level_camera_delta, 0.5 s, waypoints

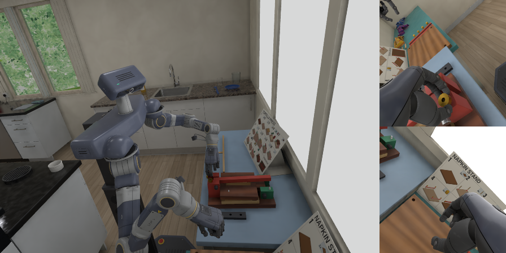R -7 644 493, 0 100 0, 100 0 4, 18, tips 15 24 125, 16 69 125, 7 44 74, -10 40 66, -22 39 59. L 18 748 949, 0 100 1, 19 -1 98, 18, tips 16 -33 124, 25 -66 126, 5 -66 125, -10 -40 61, -21 -40 55. Base. Camera 887, -6 43 90, 99 13 0

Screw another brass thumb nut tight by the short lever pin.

R500500500500500500499t500499500i500500500m500500500r500500500l500500500 L502500498500628501487t500500500i499502500m500502500r500500498l500500499 B500500500
